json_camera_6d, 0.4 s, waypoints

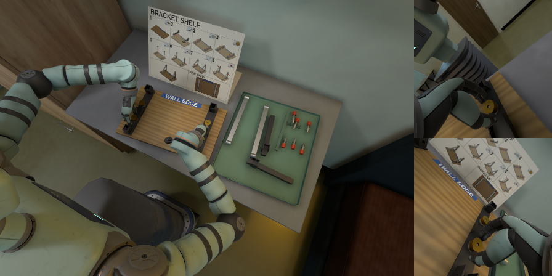R -26 1 851, 6 38 92, 46 -83 31, 34, tips 13 16 105, 20 61 105, 5 64 105. L -321 -94 907, 5 37 93, 20 -91 35, 32, tips 13 -17 104, 20 -62 105, 5 -61 105. Base. Camera 833, -5 -38 -92
{"right": {"position": [-0.026, 0.001, 0.851], "rotation": [-0.885, -0.408, 0.225, 0.462, -0.829, 0.314], "gripper": 0.034, "thumb": [0.013, 0.016, 0.105], "index": [0.020, 0.061, 0.105], "middle": [0.005, 0.064, 0.105]}, "left": {"position": [-0.321, -0.094, 0.907], "rotation": [-0.978, -0.169, 0.125, 0.203, -0.914, 0.352], "gripper": 0.032, "thumb": [0.013, -0.017, 0.104], "index": [0.020, -0.062, 0.105], "middle": [0.005, -0.061, 0.105]}, "base": [0.000, 0.000, 0.000]}

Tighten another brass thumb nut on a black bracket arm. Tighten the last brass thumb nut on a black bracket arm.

{"right": {"position": [-0.026, 0.002, 0.850], "rotation": [-0.947, 0.311, -0.076, -0.317, -0.871, 0.376], "gripper": 0.033, "thumb": [0.013, 0.016, 0.105], "index": [0.020, 0.062, 0.105], "middle": [0.005, 0.062, 0.105]}, "left": {"position": [-0.322, -0.094, 0.907], "rotation": [-0.830, 0.530, -0.173, -0.556, -0.760, 0.337], "gripper": 0.032, "thumb": [0.012, -0.017, 0.104], "index": [0.020, -0.062, 0.105], "middle": [0.005, -0.061, 0.105]}, "base": [0.000, 0.000, 0.000]}
